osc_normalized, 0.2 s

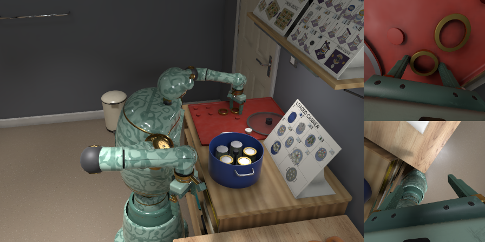R 229 -419 195, 0 0 -100, -48 -88 0, 110. L 459 547 18, -1 0 -100, -66 75 1, 73. Base. Camera 319 -1267 1100, -9 83 -54, 99 10 -1

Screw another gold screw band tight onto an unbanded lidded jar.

[0.000, 0.000, 0.000, 0.000, 0.000, 0.000, -1.00, -0.004, 0.003, -0.003, 0.000, 0.000, 0.000, 0.39, 0.000, 0.000, 0.000]
